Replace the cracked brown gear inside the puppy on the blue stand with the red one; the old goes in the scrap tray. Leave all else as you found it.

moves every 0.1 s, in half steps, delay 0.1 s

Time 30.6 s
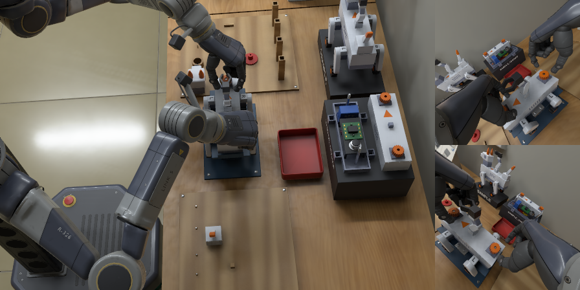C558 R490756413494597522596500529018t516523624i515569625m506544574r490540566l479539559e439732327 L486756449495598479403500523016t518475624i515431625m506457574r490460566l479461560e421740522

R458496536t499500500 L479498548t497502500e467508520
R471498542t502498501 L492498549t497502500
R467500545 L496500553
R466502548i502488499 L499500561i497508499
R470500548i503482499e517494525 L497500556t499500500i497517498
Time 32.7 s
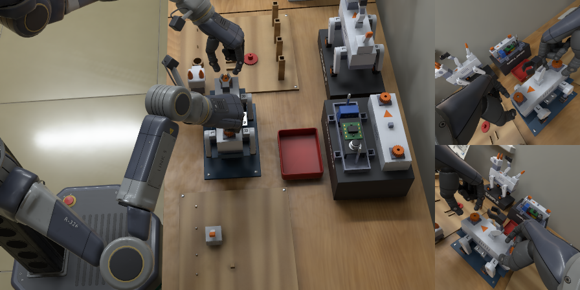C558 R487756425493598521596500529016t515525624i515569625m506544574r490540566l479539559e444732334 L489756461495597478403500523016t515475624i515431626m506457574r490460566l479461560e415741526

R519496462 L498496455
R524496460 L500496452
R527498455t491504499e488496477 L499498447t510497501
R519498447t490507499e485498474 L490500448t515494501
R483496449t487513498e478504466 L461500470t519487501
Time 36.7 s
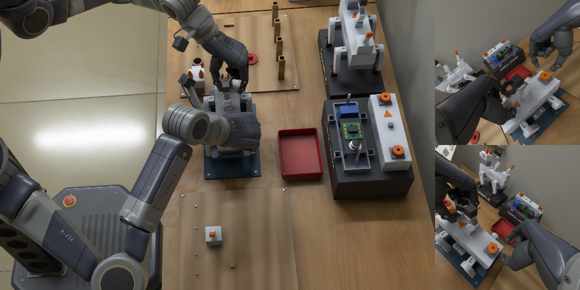C558 R492756413493597522596500529015t513527624i515569626m506543574r490540566l479539559e439733327 L488756449495598479403500523014t517473624i515430626m506457574r490460566l479461560e421740523

R490498528 L505500528
hold
hold
hold
L496496498
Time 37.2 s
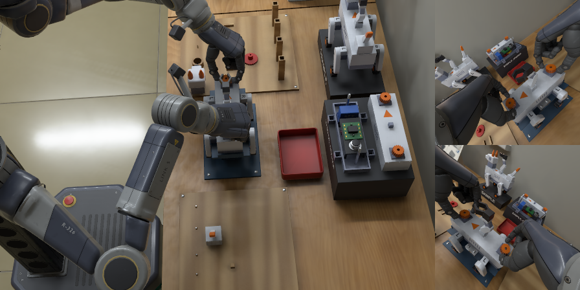C558 R488756419493597522596500529017t515525624i515569626m506543574r490540566l479539559e441732329 L487756455495597478403500523017t515476624i515430626m506457574r490460566l479461560e417741525

hold
Rt500504500i500493499 Lt500495500i500506500
hold
Ri500494500 Lt499495500i500507500
Rt500499500i500499500 Lt499496500i500507500
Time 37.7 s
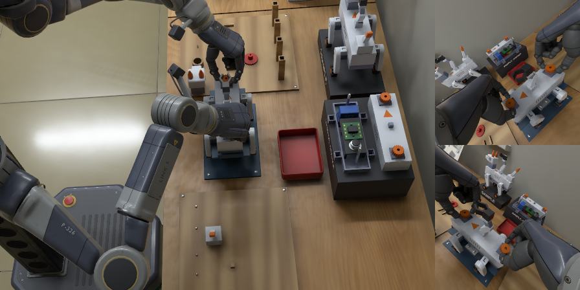C558 R488756419493597522596500529012t515527624i515564625m506543574r490540566l479539559e441732329 L487756455495597478403500523012t516472624i515434626m506457574r490460566l479461560e417741525

Rt501504499i501495499r500500499 Lt500498500i500504499
Rt501510498i502490497m500500497r500500497l500500498 Lt501492498i501509497m500500498r500500498l500500498
Rt501513497i502487496l501500497 Lt502486496i502513495m500500497r500500497l501500497
Rm500500497r500500497 Lt501485495i502514495m500500497
R497494501t501514497i502486496m500500497r500500497l501501497 L498494499t501484495i502515495m500500497r500500497l501499497
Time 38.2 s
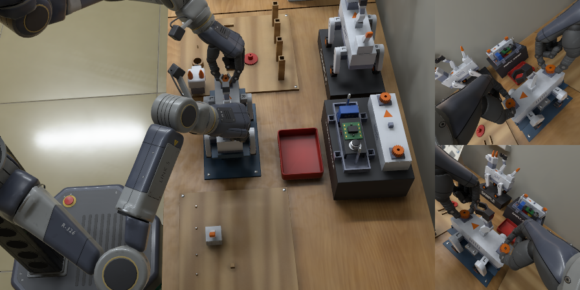C558 R488756419493597522596500529009t515528624i516562625m506544572r490540564l479539558e441732329 L487756455495597478403500523009t515471625i515438626m506457573r490460564l479461558e417741525

R497484501m500500497r500500497 L498484499m500500497r500500497
R495476496m500500497r500500497l500500498 L498476504m500500497l500500498
R494472489m500500497r500500497l500500498 L499472508m500500497r500500497l500500498
R490484474 L499484522
R482508457t502514496m500500497r500501498l500501498 L502508540m500500497r499500497l500499498
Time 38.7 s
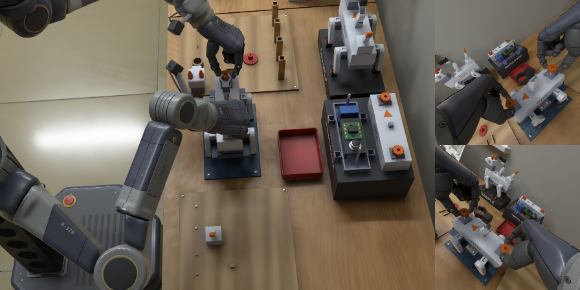C558 R488752418494597522596500529009t515529624i516562626m506544567r491540559l479540554e441730329 L487751456495597478403500523009t515471624i515438625m506456568r491460560l479460555e418738526

R478536442e454530451 L506536555
R474560436e437542446 L507560564m500500497r500499498l500499498e449536512
R476576437i502486495m500501498r499501499l500501499 L505576563e444540508
R478584442 L504586556e446544498
R480590452 L504592545t502485496m500499498r499498499l500499499e454546491
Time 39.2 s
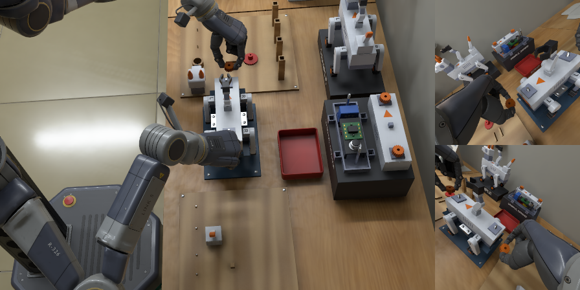C558 R482763403494597522596500529009t515529624i516562626m507544564r490541557l479541552e428739317 L489763471495597478403500523009t515471624i515438625m507456564r490459557l478459552e407745529

R484594462r500501499 L504594537e459544484
R490588474 L501588527e468538484
R494574484 L500574515e477530483
R497556492 L499554506e486522487
R497538497 L499534502
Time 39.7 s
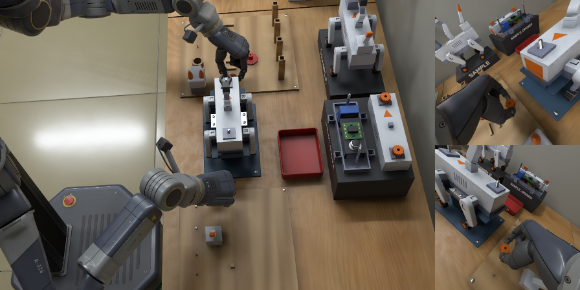C558 R479787394493597522596500529010t515529624i516562625m507545563r490542556l478541551e410752313 L490787480495597478403500523009t516471624i515438625m507455562r490458556l478458551e397756525

R498520499 L498520499
R498506499
hold
L498500499
hold
